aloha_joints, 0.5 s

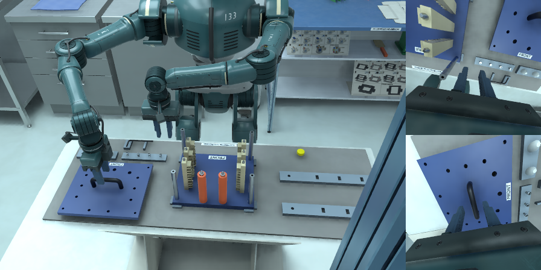R joints 87 46 -98 75 -89 80 -61, 547 -309 98, 0 0 -100, -100 0 0, 42. L joints 90 -10 -95 76 -88 85 -95, 396 -139 141, 0 0 -100, -1 -100 0, 26. Torso joints 446. Base. Camera 1233 100 901, -74 -10 -67, -10 99 -4
[1.579, -0.167, -1.652, 1.325, -1.540, 1.491, -1.659, 0.23, 1.527, 0.800, -1.713, 1.317, -1.559, 1.394, -1.056, 0.38, 0.446, 0.000, 0.000, 0.000]

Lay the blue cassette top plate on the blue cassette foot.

[1.417, -0.284, -1.782, 1.169, -1.642, 1.353, -1.674, 0.23, 1.527, 0.800, -1.713, 1.317, -1.558, 1.394, -1.057, 0.38, 0.446, 0.000, 0.000, 0.000]
